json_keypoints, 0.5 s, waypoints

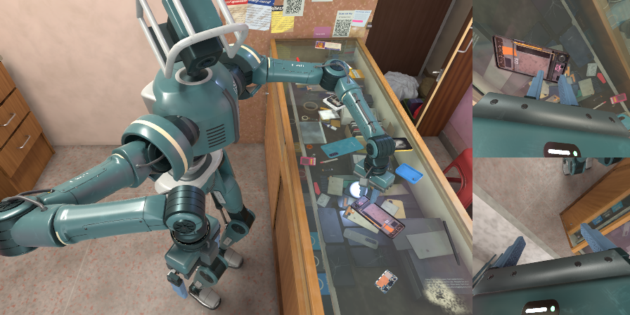R 285 -387 261, 0 0 -100, 0 100 0, 110. L 566 154 48, 12 -5 -99, -90 41 -13, 30. Base. Camera 502 -594 882, -35 60 -72, 87 49 -2
{"right": {"points": [285.3, -386.8, 380.9, 285.3, -451.8, 260.9, 285.3, -321.8, 260.9]}, "left": {"points": [551.9, 159.5, 166.9, 543.7, 164.2, 44.7, 588.8, 143.9, 51.1]}, "base": [0.0, 0.0, 0.000]}

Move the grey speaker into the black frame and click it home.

{"right": {"points": [285.2, -386.9, 380.9, 285.2, -451.8, 260.9, 285.1, -321.8, 260.9]}, "left": {"points": [537.3, 165.1, 131.2, 528.9, 168.8, 9.0, 574.2, 148.9, 15.5]}, "base": [-0.1, 0.1, 0.000]}
